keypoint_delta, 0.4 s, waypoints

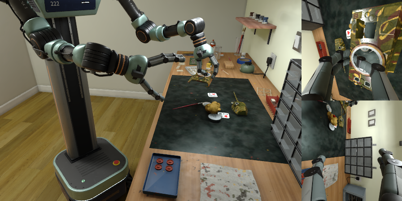R 56 245 640, 90 37 23, 38 -92 -2, 126, tips 0 -75 145, 12 74 147, -12 74 147. L 274 347 939, 35 90 -25, -83 42 37, 0, tips 0 8 144, 12 -9 146, -12 -9 146. Camera 510, -1 45 89, 100 2 0

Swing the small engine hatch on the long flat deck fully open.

R500500500500500500500500500t500501500i500500500m500500500 L571592621505496496505495495t500488494i500510496m500511495
